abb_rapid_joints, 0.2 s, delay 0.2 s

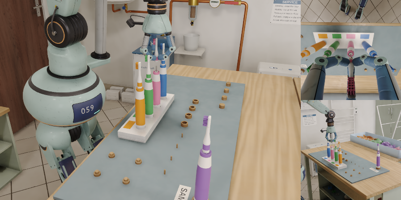R joints -15 -1 123 -2 51 -64, 336 90 208, 0 0 -100, 16 99 0, 8, tips 0 -12 132, 11 6 132, -10 6 132. Torso joints 280. Base. Camera 895 -604 486, -58 69 -43, 76 64 0
MoveAbsJ [-15.0,-1.5,122.5,-2.4,51.5,-64.3], vmax, fine, tool0;
g_MoveTo 7.9;
Set_thumb [0.0,-11.7,131.7];
Set_index [11.2,6.1,131.6];
Set_middle [-9.7,5.9,131.6];
Set_torso [280.0];
Set_base [0.0,0.0,0.0];

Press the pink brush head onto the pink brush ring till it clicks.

MoveAbsJ [-15.0,-1.3,122.7,-2.3,51.2,-64.9], vmax, fine, tool0;
g_MoveTo 0.0;
Set_thumb [0.0,0.2,122.6];
Set_index [-5.4,-3.4,117.4];
Set_middle [6.4,-3.4,116.9];
